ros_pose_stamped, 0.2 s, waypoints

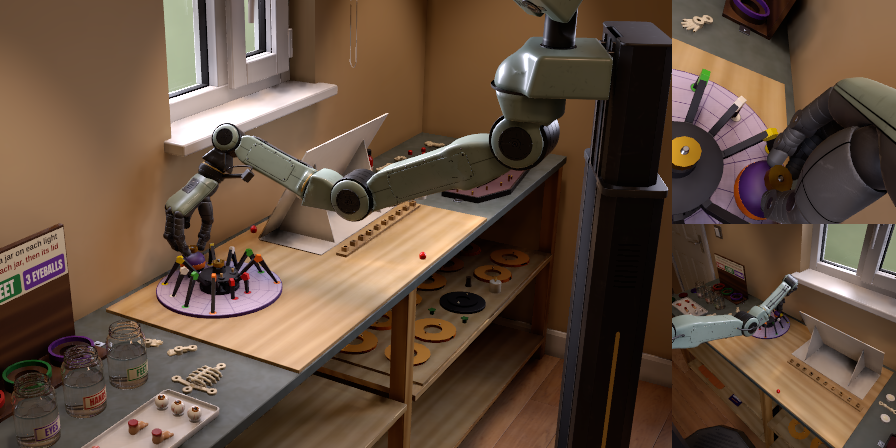R 806 -164 94, -1 -1 -100, 75 66 -1, 21, tips 19 36 148, 31 76 150, 8 75 150, -13 49 79. Base. Camera 281 1857 979, 9 -92 -37, -100 -10 1
pose: {position: {x: 0.8061, y: -0.1639, z: 0.0945}, orientation: {x: -0.412, y: -0.911, z: 0.004, w: 0.001}}
gripper: {position: 0.0208}
thumb: {thumb_x: 0.0194, thumb_y: 0.0357, thumb_z: 0.1484}
index: {index_x: 0.0307, index_y: 0.0761, index_z: 0.1504}
middle: {middle_x: 0.0080, middle_y: 0.0751, middle_z: 0.1499}
ring: {ring_x: -0.0133, ring_y: 0.0487, ring_z: 0.0793}
base: {forward: 0.0000, left: 0.0000, turn_left: 0.000}

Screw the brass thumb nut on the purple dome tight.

pose: {position: {x: 0.8052, y: -0.1639, z: 0.0943}, orientation: {x: -0.475, y: -0.880, z: 0.000, w: 0.003}}
gripper: {position: 0.0181}
thumb: {thumb_x: 0.0194, thumb_y: 0.0347, thumb_z: 0.1484}
index: {index_x: 0.0306, index_y: 0.0754, index_z: 0.1501}
middle: {middle_x: 0.0081, middle_y: 0.0701, middle_z: 0.1499}
ring: {ring_x: -0.0134, ring_y: 0.0491, ring_z: 0.0793}
